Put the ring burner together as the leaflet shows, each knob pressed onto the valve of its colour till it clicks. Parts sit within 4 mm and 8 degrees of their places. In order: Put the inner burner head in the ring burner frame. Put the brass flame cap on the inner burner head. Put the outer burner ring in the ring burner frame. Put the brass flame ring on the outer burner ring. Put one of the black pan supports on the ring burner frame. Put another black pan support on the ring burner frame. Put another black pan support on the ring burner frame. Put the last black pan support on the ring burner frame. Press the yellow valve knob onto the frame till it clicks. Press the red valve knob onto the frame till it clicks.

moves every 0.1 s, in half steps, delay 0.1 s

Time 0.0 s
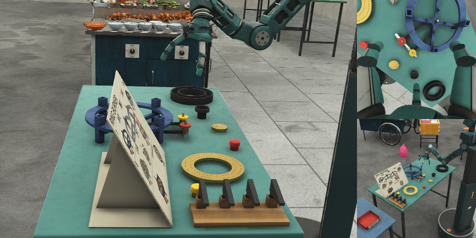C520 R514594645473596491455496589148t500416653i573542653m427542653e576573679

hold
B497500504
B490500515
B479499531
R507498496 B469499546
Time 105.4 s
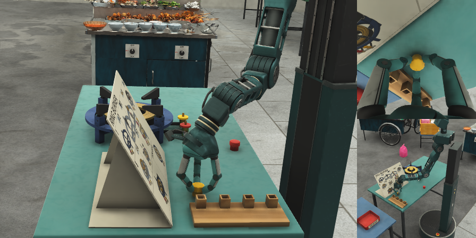C520 R522644527500600500585500553025t500481651i519511652m481511651e568585595

R501468501
R501480501
hold
hold
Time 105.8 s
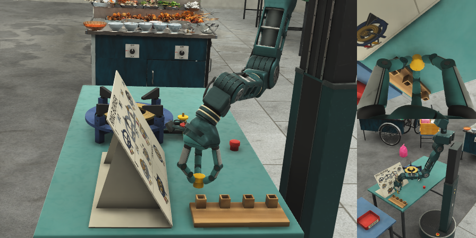C520 R522640527500600500585500553025t500481651i519511652m481511651e568585595

hold
R499496499
R500482500e497480497
R500464500e499462499
R500452500e499452499
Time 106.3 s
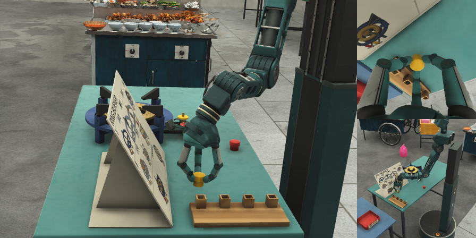C520 R522636527500600500585500553025t500481651i519511652m481511651e568581595

R499452501e499454499
R500456500e499454499
R500468500e499462499
hold
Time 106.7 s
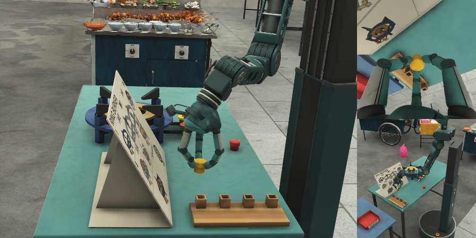C520 R522627527500600500585500553025t500481651i519511652m481511651e568572594

Ri456475457m543476460
hold
hold
hold
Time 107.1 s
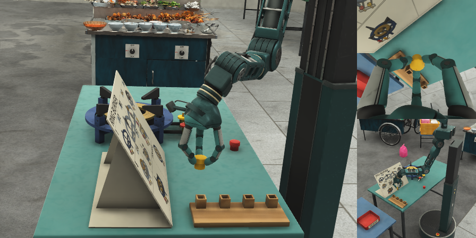C520 R522627527500600500585500553025t500481651i519511652m481511651e568572595

R497500517501508499500
R493502535503516497500
R488502562501526496500
R487502583503534494500
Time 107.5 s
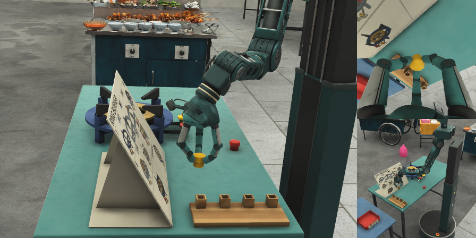C520 R520627536502600501591498541025t500481651i519511652m481511651e569573598

R484502606503544494500
R482502616503548494500
R485500619504550496500
R487500620506552497500
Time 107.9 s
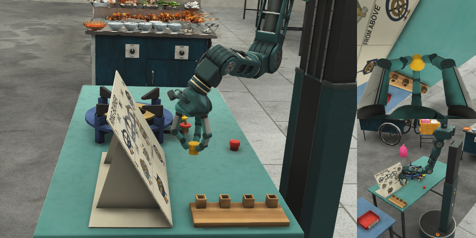C520 R518627560506600501600494507025t500481651i519511652m481511651e572577610

R488498619506552497500t500535476i456475456m543476460
R490496617504552499500m543477460
R491496619504552499500i456475456m543477460
R492496620506552500500m543477460
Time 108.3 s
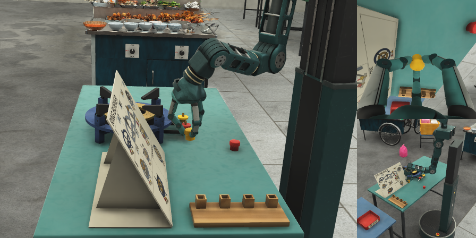C520 R516627585508600500595492470025t500481651i519511652m481511651e578579619

R492498620504552501500m543477460
R492498617504552501500m543477460
R494498619506552503500m543477460
R494498619506552503500i456475456m543477460
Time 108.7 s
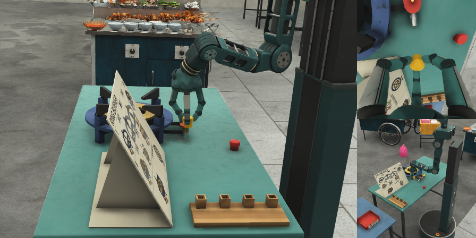C520 R515626606507600500580494440025t500481651i519511652m481511651e583579625

R492500620506552503500m544477460
R492500620506552506500m544477460
R494502616506550506500m544477460
R494504610506546506500m544477460
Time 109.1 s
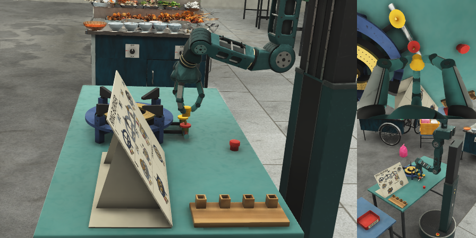C520 R514626631504600500553498415025t500481651i519511652m481511651e585579625

R495508595503540506500m544477460
R497512576503534506500m544477460
R500512554501524504500m544477460
R501510535501516501500m544477460
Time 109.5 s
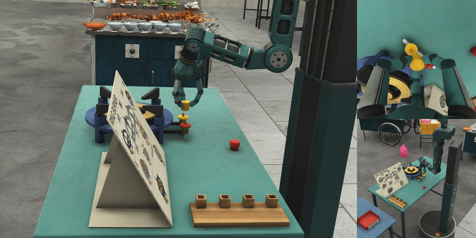C520 R514628647501600500530500405025t500481651i519511652m481511651e584579625

R500506517501508501500m544477460
Rm544477460
Rm544477460
Rm544477460
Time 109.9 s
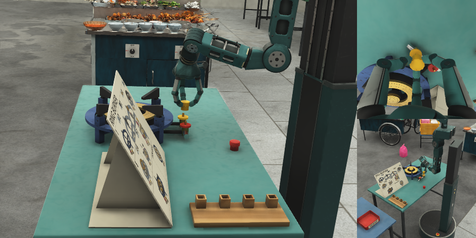C520 R514629650500600500527500404025t500481651i519511652m481511651e583579625

R500500500m544477460
R496508501m544477460
R492516503m544477460
R493520501m544477460
